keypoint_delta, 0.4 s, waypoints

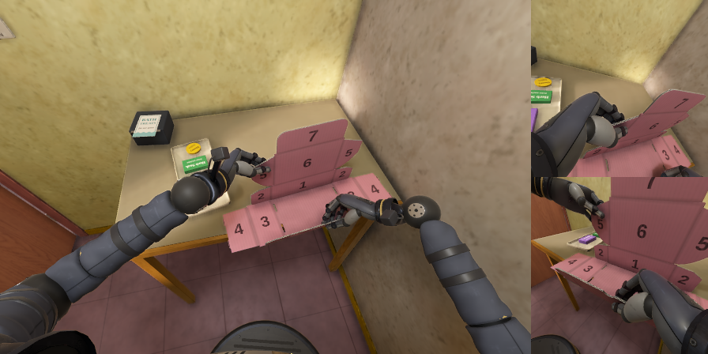R 174 606 303, -53 82 -21, -48 -9 87, 0, tips 16 41 124, 20 54 126, 3 54 125, -13 53 121, -27 49 108. L -1 479 400, 84 49 21, 26 -4 -96, 0, tips 16 -39 124, 22 -51 125, 3 -52 125, -13 -51 121, -27 -49 109. Base. Head 3 52. Camera 1443, 0 79 61, 100 0 0

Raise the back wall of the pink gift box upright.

R495501509505497485499498492t503530484i499481491m501492497r501497499l500501501 L488499531501502483500508482t500501500i500499500m500499500r500498500l499500500 B500500500
